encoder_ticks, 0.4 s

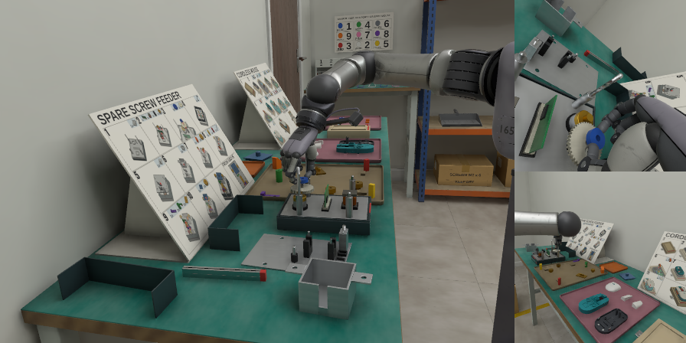R joints 108 79 69 121 -104 -51 27, 473 -212 77, -1 1 -100, 94 35 0, 8, tips 15 24 90, 15 53 91, 5 37 54, -8 35 49. Torso joints 688. Base. Camera 880 512 369, -37 -88 -30, -91 41 -6
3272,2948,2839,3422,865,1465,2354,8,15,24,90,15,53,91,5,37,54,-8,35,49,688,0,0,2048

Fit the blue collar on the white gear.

3268,2946,2834,3421,858,1467,2356,0,14,27,89,16,49,90,5,37,54,-8,35,49,688,0,0,2048
